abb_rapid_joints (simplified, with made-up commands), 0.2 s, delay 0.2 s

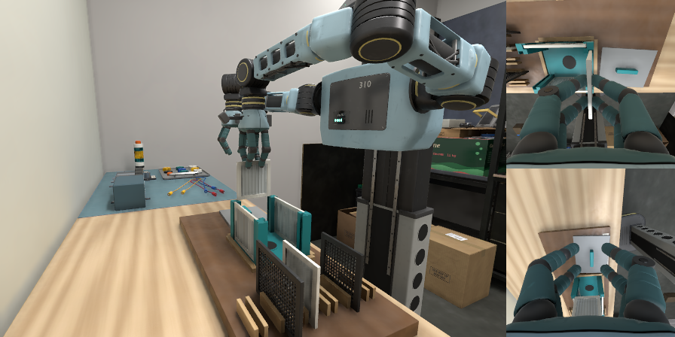R joints 100 84 -91 131 -83 96 58, 352 -301 1088, 0 1 -100, -98 18 1, 30, tips 19 -23 131, 19 23 131, -19 23 131, -19 -23 131. L joints 106 2 -100 87 -74 83 -15, 409 -74 1078, 1 2 -100, -13 -99 -2, 0, tips 19 6 131, 19 -10 131, -19 -9 131, -19 8 130. Torso joints 774. Base. Camera 743 501 1174, -49 -85 -17, -87 50 0
T_ROB_R: MoveAbsJ [100.2,83.7,-90.6,131.5,-82.6,96.2,58.4], v10, fine, tool0;
T_ROB_R: g_MoveTo 29.9;
T_ROB_R: Set_thumb [18.6,-23.1,131.3];
T_ROB_R: Set_index [18.6,22.9,131.2];
T_ROB_R: Set_middle [-18.6,22.9,131.2];
T_ROB_R: Set_ring [-18.6,-22.8,131.4];
T_ROB_L: MoveAbsJ [106.1,2.3,-99.8,87.1,-74.3,83.0,-15.1], v10, fine, tool0;
T_ROB_L: g_MoveTo 0.0;
T_ROB_L: Set_thumb [18.6,6.3,130.8];
T_ROB_L: Set_index [18.6,-9.9,131.1];
T_ROB_L: Set_middle [-18.6,-8.8,130.7];
T_ROB_L: Set_ring [-18.6,7.6,130.4];
Set_torso [774.1];
Set_base [0.0,0.0,0.0];

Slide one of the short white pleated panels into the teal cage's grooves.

T_ROB_R: g_MoveTo 30.4;
T_ROB_R: Set_thumb [18.6,-22.5,131.2];
T_ROB_R: Set_index [18.6,23.3,131.4];
T_ROB_R: Set_middle [-18.6,23.4,131.4];
T_ROB_R: Set_ring [-18.6,-23.2,131.5];
T_ROB_L: MoveAbsJ [102.5,1.6,-103.1,87.4,-77.7,79.1,-14.2], v150, fine, tool0;
T_ROB_L: g_MoveTo 0.2;
T_ROB_L: Set_thumb [18.6,-8.5,123.2];
T_ROB_L: Set_index [18.6,13.1,118.8];
T_ROB_L: Set_middle [-18.6,12.6,118.8];
T_ROB_L: Set_ring [-18.6,-12.1,119.3];
Set_base [-0.1,0.1,0.0];
